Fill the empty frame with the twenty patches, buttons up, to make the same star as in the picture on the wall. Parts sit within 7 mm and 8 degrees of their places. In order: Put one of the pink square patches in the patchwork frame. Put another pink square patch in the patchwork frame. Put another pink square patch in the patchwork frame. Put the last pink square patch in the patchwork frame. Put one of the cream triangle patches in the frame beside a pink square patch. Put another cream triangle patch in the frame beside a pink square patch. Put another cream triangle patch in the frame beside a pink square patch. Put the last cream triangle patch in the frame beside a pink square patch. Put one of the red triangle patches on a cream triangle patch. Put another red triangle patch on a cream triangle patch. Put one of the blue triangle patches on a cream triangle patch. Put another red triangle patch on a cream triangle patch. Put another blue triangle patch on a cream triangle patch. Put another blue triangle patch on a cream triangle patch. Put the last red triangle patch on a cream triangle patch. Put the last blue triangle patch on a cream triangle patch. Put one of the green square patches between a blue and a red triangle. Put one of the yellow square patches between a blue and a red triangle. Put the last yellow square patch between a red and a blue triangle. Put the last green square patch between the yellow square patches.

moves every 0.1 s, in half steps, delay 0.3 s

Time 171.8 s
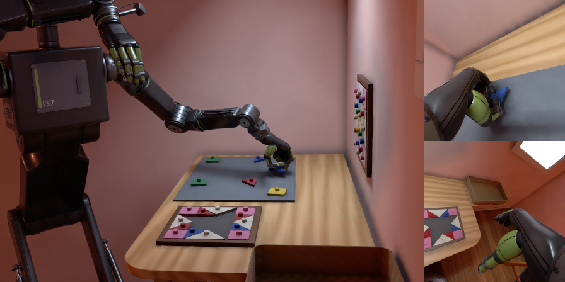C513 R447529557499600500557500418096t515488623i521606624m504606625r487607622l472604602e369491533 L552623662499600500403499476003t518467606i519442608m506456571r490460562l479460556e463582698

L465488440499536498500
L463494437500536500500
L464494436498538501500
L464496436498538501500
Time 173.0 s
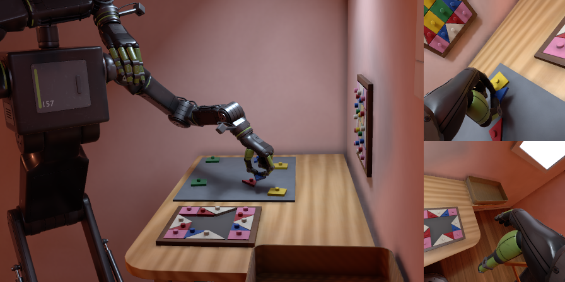C513 R447529557499600500557500418096t515488623i521606624m504606625r487607622l472604602e369491533 L531618623500600500415500553003t518467606i518442608m506456567r490459560l479459554e467577699

L464496436498538501500
L463498437497538500500
L463496437497536500500
L463496437500536500500t500498499i501504497r500499500
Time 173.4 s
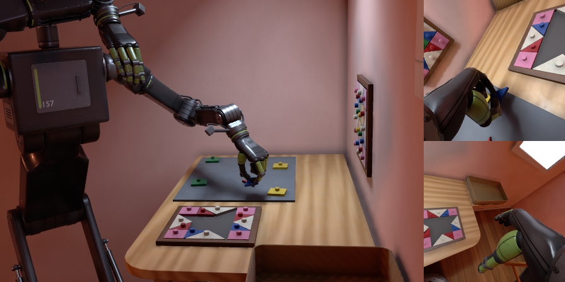C513 R447529557499600500557500418096t515488623i521606624m504606625r487607622l472604602e369491533 L523617608500600501433499574003t518467606i518442608m506456567r490459560l479459554e473576695

L463496437500536500500t500499500i501504498
L463498437498538501500r499499499
L464498439498538501500l500500499
L465500440497534500500
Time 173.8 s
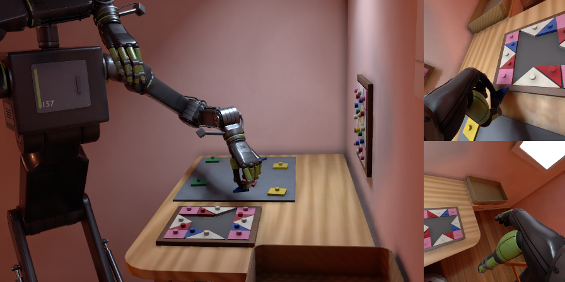C513 R447529557499600500557500418096t515488623i521606624m504606625r487607622l472604602e369491533 L516617594500600501457499590003t518467606i518442608m506456567r490459560l479459554e478576688

L468506446499530498500r500500501l500501500
L475514461500522500500m500500501
L484522474500516500500i500503498l501500501
L490524488
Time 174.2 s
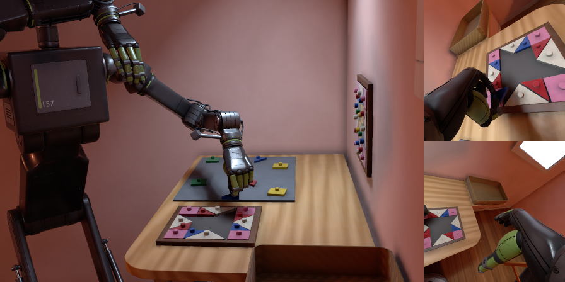C513 R447529557499600500557500418096t515488623i521606624m504606625r487607622l472604602e369491533 L509618581500600500483500598003t518467607i519443608m506456567r490458559l478459554e481578677

L496520498
L497510503
hold
hold
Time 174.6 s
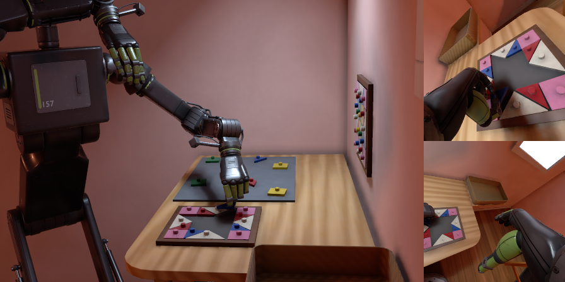C513 R447529557499600500557500418096t515488623i521606624m504606625r487607622l472604602e370491533 L506623576500600501493499600003t518467607i518442608m506457568r490458560l479460554e481580670

L497498500
L497502500500502500500
L496506501500504500500
L494506500500504500500
L496508501
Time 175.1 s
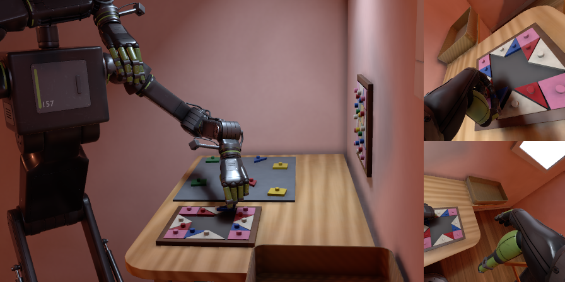C513 R447529557499600500557500418096t515488623i521606624m504606625r487607622l472604602e370491533 L506624576500600500492500600003t518467607i518442608m506457568r490458560l479460555e481581671

L498508501
L500508503
L501506504
L500504506
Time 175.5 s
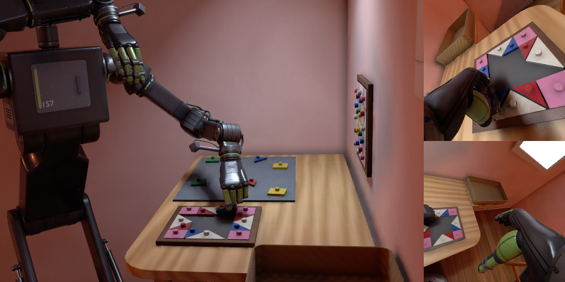C513 R447529557499600500557500418096t515488623i521606624m504606625r487607622l472604602e370491533 L505626576500600500495500600003t518467607i518442608m506457568r490458560l479460555e480581670

L501502507
L501502504
L500500503
hold
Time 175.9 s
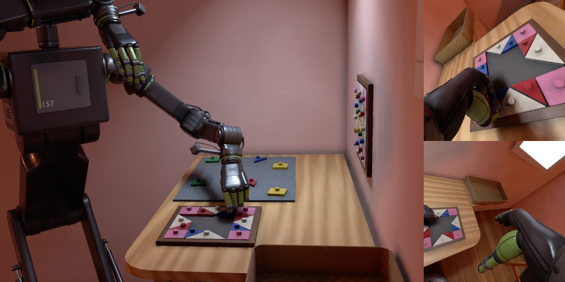C513 R447529557499600500557500418096t515488623i521606624m504606625r487607622l472604602e370491533 L506628577500600500495500600003t518467607i518442608m506457568r490458560l479460555e480582671

hold
hold
Lt500500499i500501500
Lt500501500i500499500
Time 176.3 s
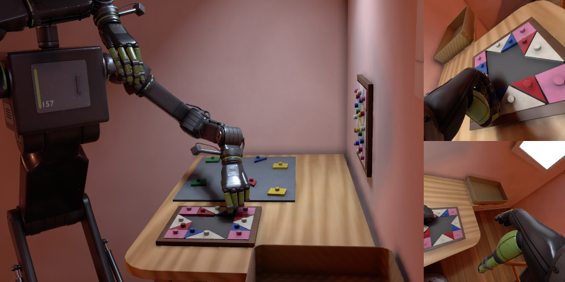C513 R447529557499600500557500418096t515488623i521606624m504606625r487607622l472604602e370491533 L506629577500600500495500600003t518467607i518442608m506456568r490458560l479460555e480582671

Lt500503500i500497500
Lt500506502i499495500
Lt500508501i499490499m500500502r500500502l500500502
Lt499504500i499493500m500500504
Lt499501499m500500505r500500502
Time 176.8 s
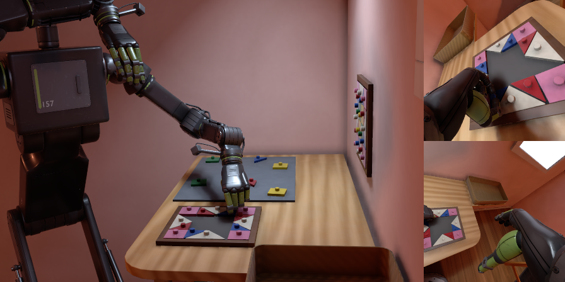C513 R447529557499600500557500418096t515488623i521606624m504606625r487607622l472604602e370491533 L506629577500600500495500600005t518468607i518441608m506456568r490458560l479460555e480582671

L497494500m500500504r500500502l500500502
L497488500t500499499r500500502
L498478501
L502470514500498500500r500501501l500500501
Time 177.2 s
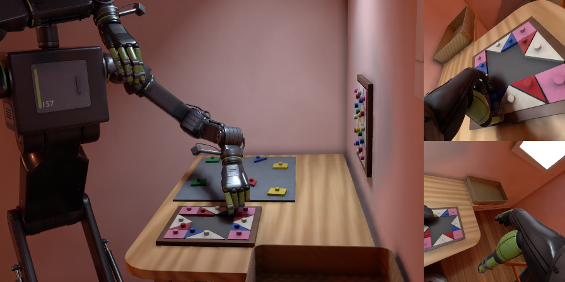C513 R447529557499600500557500418096t515488623i521606624m504606625r487607622l472604602e370491533 L506629577500600501495499600015t517475607i517433608m506457572r490458562l478460556e480582671

L507466530500494500500r500501501
L514470554500488500500l500501501
L520476574500486500500r500501501
L525484586500484500500l501501501
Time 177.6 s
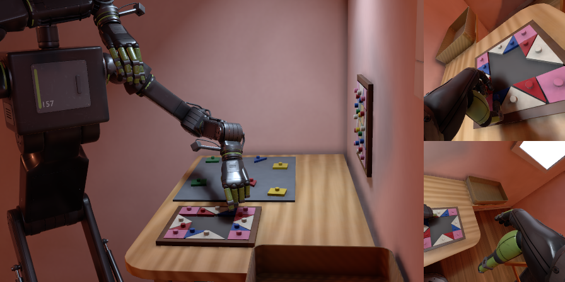C513 R447529557499600500557500418096t515488623i521606624m504606625r487607622l472604602e370491533 L507625578500600501494499600015t517474606i517432608m506457574r490459564l478460558e481580673

L526492590500482500500
L527496592500482500500
L527496592500482500500e476464567
L526498593500482500500e465478561
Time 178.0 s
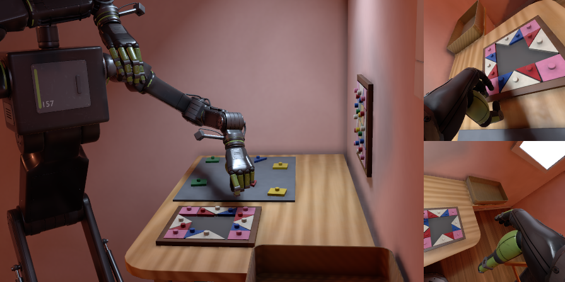C513 R447529557499600500557500418096t515488623i521606624m504606625r487607622l472604602e370491533 L511620593500600500484500599014t517474606i517432608m506457574r490460566l478461559e481572687

L524500594500482500500e457488554
L526498593502482499500e455496546
L526498593503482500500
L524506587503482500500
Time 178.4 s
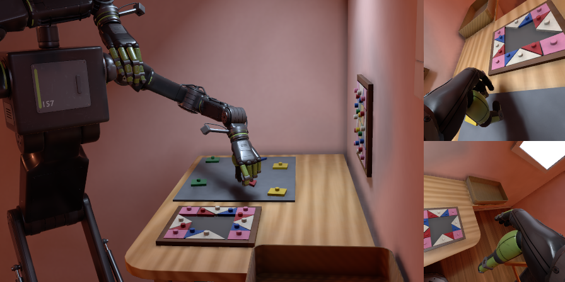C513 R447529557499600500557500418096t515488623i521606624m504606625r487607622l472604602e369491533 L518620613500600499471501596014t517474606i517432608m506457574r490460566l479461560e475565703

L522512579502484499500
L516518560500488500500
L508520538500494500500
L503512519502498499500
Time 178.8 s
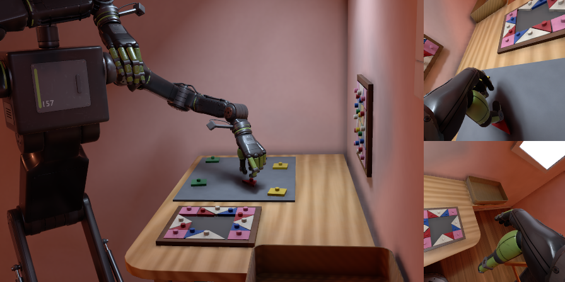C513 R447529557499600500557500418096t515488623i521606624m504606625r487607622l472604602e369491533 L524620633500600500458500591014t517474606i517432608m506457574r490460566l479461560e465564712

hold
hold
hold
hold
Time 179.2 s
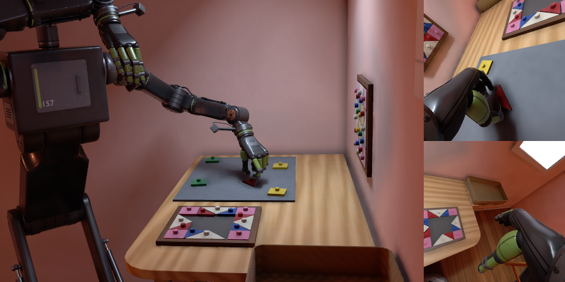C513 R447529557499600500557500418096t515488623i521606624m504606625r487607622l472604602e369491533 L527624643500600500453500588014t517474606i517432608m506457574r490460566l479461560e460566714

L497508500t500495500i500505500
L497520497
L499518498i501505500
L497508500i501505500
L497500500t500499500i501505500
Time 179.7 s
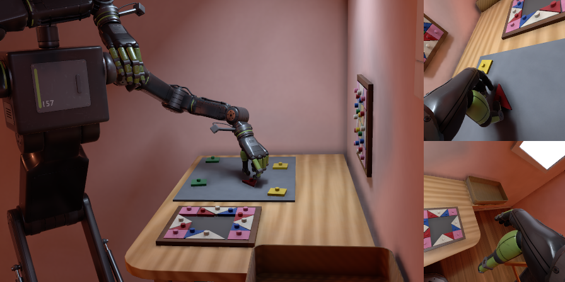C513 R447529557499600500557500418096t515488623i521606624m504606625r487607622l472604602e369491533 L527625643500600500453500588013t517473606i517433608m506457574r490460566l479461560e460566714

Lt500498500i500505500
Lt500497500i500505500
Lt500499500i500501499
Lt501499499i501503498l500500499
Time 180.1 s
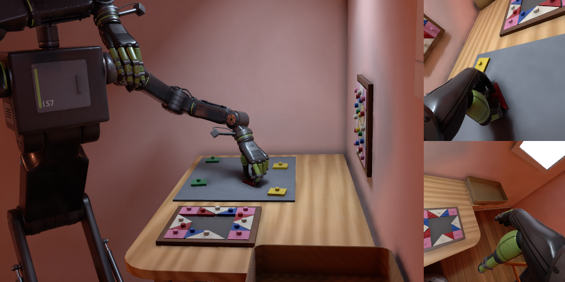C513 R447529557499600500557500418096t515488623i521606624m504606625r487607622l472604602e369491533 L527628642500600500452500588005t517468606i518440608m506457574r490460566l479461560e460567713

L498496501t501497498i501505497m500500497r500500497l500500497
L498488501l501500497
L497478497t500496498i501506497m500500497r500500497
L494466484500498500500t500496498m500500497r500500497l501499497
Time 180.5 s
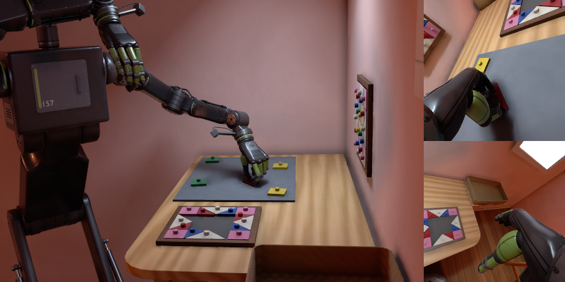C513 R447529557499600500557500418096t515488623i521606624m504606625r487607622l472604602e369491533 L527628642500600500453500588004t517468607i518442608m506457574r490460566l479461559e460567713

L487460466m500500497
L481464440m500500497r500500497l500500498
L477470417500498500500m500500497r500499497l500500498
L473480403500496500500
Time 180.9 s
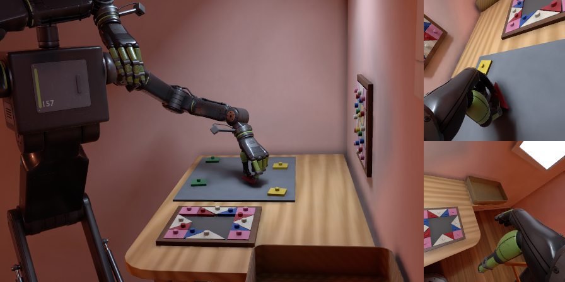C513 R447529557499600500557500418096t515488623i521606624m504606625r487607622l472604602e369491533 L526624641500600500452500588002t518467606i519442608m506457570r490460562l479461556e461566713

L472488395m500500497r500499498l500499498
L471492394500498500500
L470494392498496501500i501506497m500499498r500499498
L468498394497496500500
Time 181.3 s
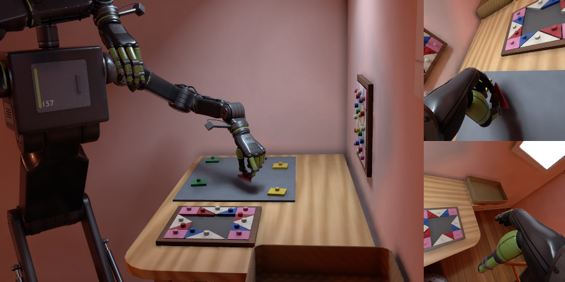C513 R447529557499600500557500418096t515488623i521606624m504606625r487607622l472604602e369491533 L522618624500600500450500587002t518467606i519442608m506456566r490460559l479460553e469566708

L468498394m500499499l500499499
L467496392499498498500m500499499r499499499
L468494391500496500500
L468494391
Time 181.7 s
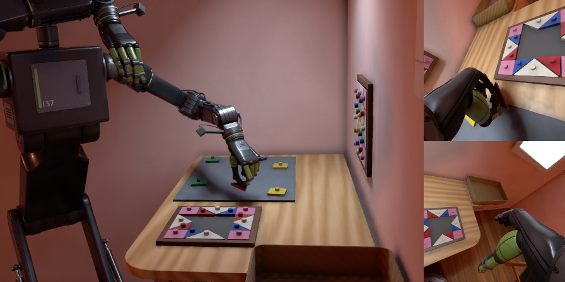C513 R447529557499600500557500418096t515488623i521606624m504606625r487607622l472604602e369491533 L516618601500600501448499585003t518466606i518442608m506456564r490459557l479459552e478571693

L468496394499498498500
L468496394499498498500
L469496395499496498500
L470500402
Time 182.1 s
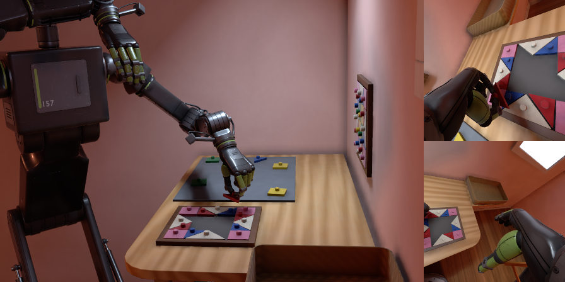C513 R447529557499600500557500418096t515488623i521606624m504606625r487607622l472604602e369491533 L510618577499600501446499584003t518466606i518442608m506455563r490458556l478458551e479582670

L474506413499498498500
L479514434
L485520458
L492522481
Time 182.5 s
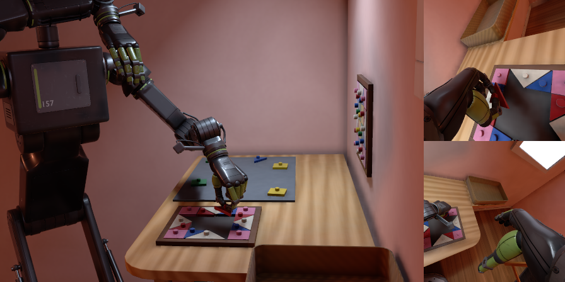C513 R447529557499600500557500418096t515488623i521606624m504606625r487607622l472604602e370491533 L504618554500600501444499583003t518466606i518442608m506455563r490458556l478458551e476587647

L497518497
L497510503500498500500
hold
L497498500
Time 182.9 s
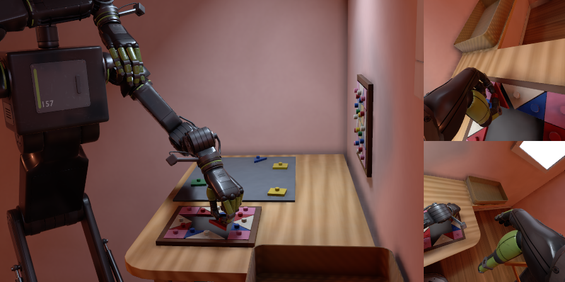C513 R447529557499600500557500418096t515488623i521606624m504606625r487607622l472604602e370491533 L501623543500600500444500583003t518466606i518442608m506455563r490458556l478458551e473588637

hold
L498498501500502500500
L497500503500506500500
L497504503499510498500
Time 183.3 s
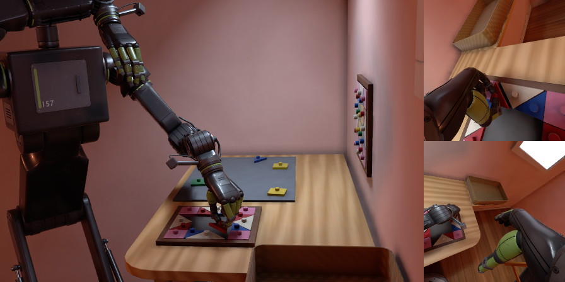C513 R447529557499600500557500418096t515488623i521606624m504606625r487607622l472604602e370491533 L501624544500600500443500582003t518466606i518442608m506455563r490458556l478458551e472588637

L497508500499508498500
L497508500500504500500
L497508500
L499508498
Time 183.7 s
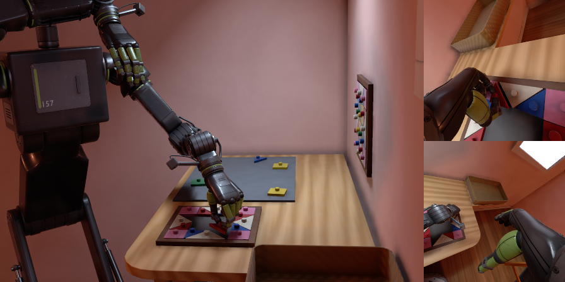C513 R447529557499600500557500418096t515488623i521606624m504606625r487607622l472604602e370491533 L501625544500600500447500585003t518466606i518442608m506455563r490458556l478458551e473588638

L497506497
L499504496
L500502497
L500502497t499496498r500499500
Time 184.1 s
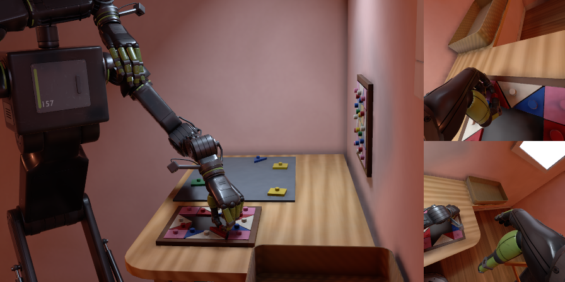C513 R447529557499600500557500418096t515488623i521606624m504606625r487607622l472604602e370491533 L501628543500600500448500585003t518466606i518442608m506455563r490458556l478458551e472588638

hold
hold
Lt499497499i501505498
Lt500499499i500502499
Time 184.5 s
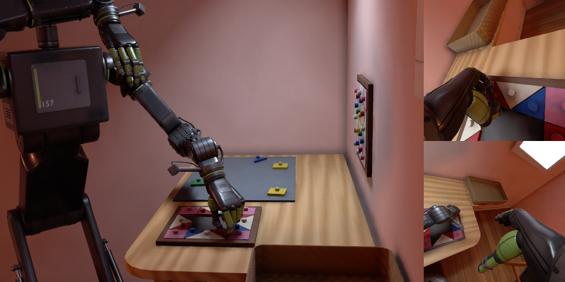C513 R447529557499600500557500418096t515488623i521606624m504606625r487607622l472604602e370491533 L501629543500600500448500585003t518467606i518442608m506455563r490458556l478458551e472588637

Lt500501500i500499500
Lt501504501i500497500
Lt500506501i499495500
L498496501t500509501i499490499m500501505r500502503l500502504
